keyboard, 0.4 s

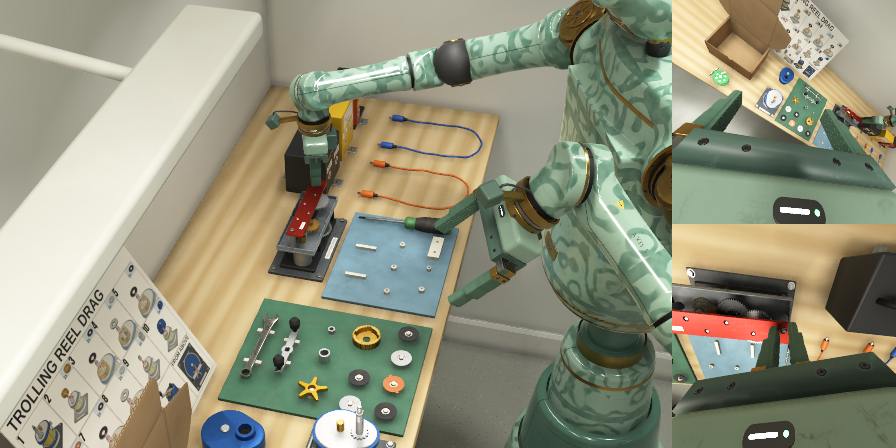R -57 1274 1736, 0 100 -1, -8 1 100, 14. L 143 879 1011, -67 73 11, -8 -21 97, 110. Base. Camera 1396, -1 63 78, 100 1 0

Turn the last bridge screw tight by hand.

R> a1 q1 x14
